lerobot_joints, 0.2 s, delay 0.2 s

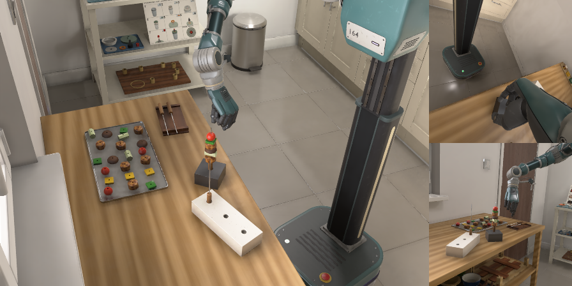R joints 68 64 -98 105 95 -57 -79, 415 -232 915, 16 -23 -96, -34 90 -27, 14, tips 15 26 125, 16 68 126, 6 43 74, -10 40 66, -21 39 59. Torso joints 829. Base. Camera 1153 732 1820, -46 -62 -63, -81 58 2
{"j1.pos": 68.3, "j2.pos": 64.5, "j3.pos": -97.8, "j4.pos": 104.8, "j5.pos": 94.8, "j6.pos": -56.7, "j7.pos": -78.7, "grip.pos": 15, "thumb_x.pos": 14.9, "thumb_y.pos": 26.1, "thumb_z.pos": 124.8, "index_x.pos": 15.5, "index_y.pos": 67.5, "index_z.pos": 125.8, "middle_x.pos": 6.1, "middle_y.pos": 43.4, "middle_z.pos": 74.0, "ring_x.pos": -9.8, "ring_y.pos": 40.2, "ring_z.pos": 65.7, "little_x.pos": -21.4, "little_y.pos": 39.1, "little_z.pos": 59.2, "t1.pos": 829.1, "forward.pos": 0.0, "left.pos": 0.0, "turn_left.pos": 0.0}

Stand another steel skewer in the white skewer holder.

{"j1.pos": 68.5, "j2.pos": 62.2, "j3.pos": -98.9, "j4.pos": 89.1, "j5.pos": 102.5, "j6.pos": -70.8, "j7.pos": -99.1, "grip.pos": 15, "thumb_x.pos": 15.0, "thumb_y.pos": 25.9, "thumb_z.pos": 124.8, "index_x.pos": 15.4, "index_y.pos": 67.3, "index_z.pos": 125.8, "middle_x.pos": 6.6, "middle_y.pos": 43.5, "middle_z.pos": 73.4, "ring_x.pos": -9.9, "ring_y.pos": 40.3, "ring_z.pos": 65.0, "little_x.pos": -21.2, "little_y.pos": 39.1, "little_z.pos": 58.6, "t1.pos": 828.7, "forward.pos": 0.0, "left.pos": 0.0, "turn_left.pos": 0.0}
